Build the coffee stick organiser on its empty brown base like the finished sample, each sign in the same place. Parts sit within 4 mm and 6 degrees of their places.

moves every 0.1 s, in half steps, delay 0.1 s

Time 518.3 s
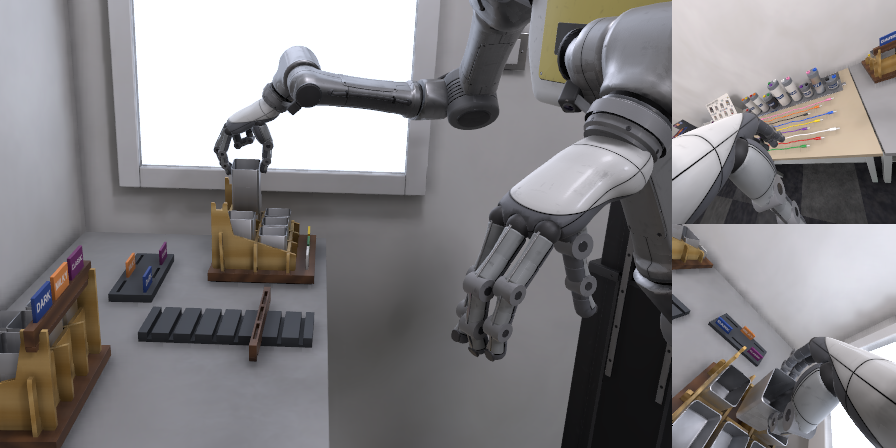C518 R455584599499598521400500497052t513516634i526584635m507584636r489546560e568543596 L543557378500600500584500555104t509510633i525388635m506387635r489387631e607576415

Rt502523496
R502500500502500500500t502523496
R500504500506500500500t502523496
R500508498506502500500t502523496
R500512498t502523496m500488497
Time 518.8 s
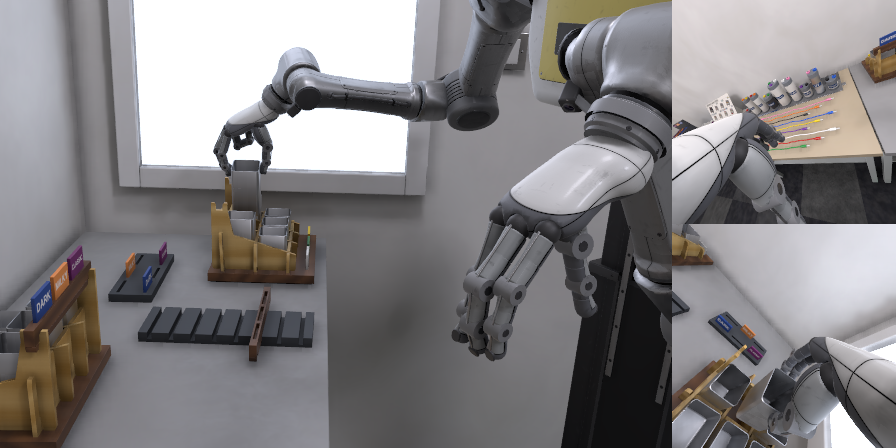C518 R455585599499597523400500498052t513516634i526584635m507584636r489546560e567544595 L543557378500600500584500555104t509510633i525388635m506387635r489387631e607576415

R502514498t502523496
R502514500t502523496
R498510496t502523496
R494504492t502523496i498489499
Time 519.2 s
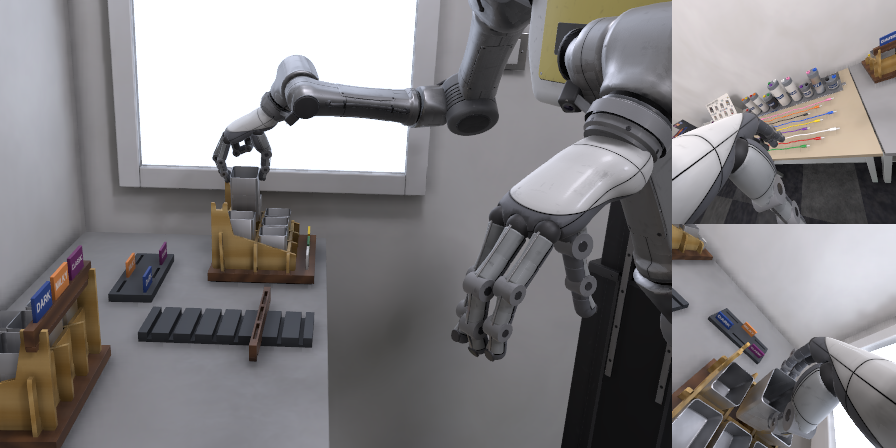C518 R454588599499597524400500498052t513516634i526584635m507584636r489546560e567546594 L543557378500600500584500555104t509510633i525388635m506387635r489387631e607576415

R494502494496500500500t502523496
R494504504492500500500t502523496
R498508514486500500500t502523496
R500514520480500500500t502523496
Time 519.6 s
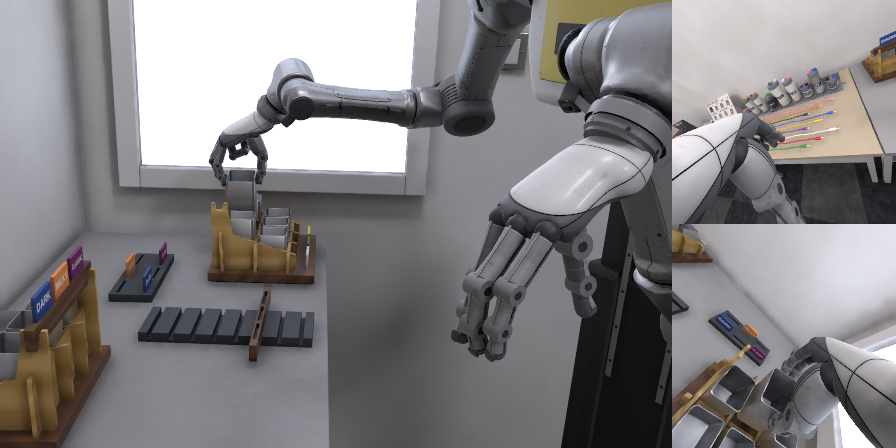C518 R453590599500598520400500498052t513516634i525584636m507584636r489546560e565546593 L543557378500600500584500555104t509510633i525388635m506387635r489387631e607576415

R504520524478500500500t502523496i499489498
R504522524480500500500t502523496
R506528516486500500500t502523496
R508536506t502523496
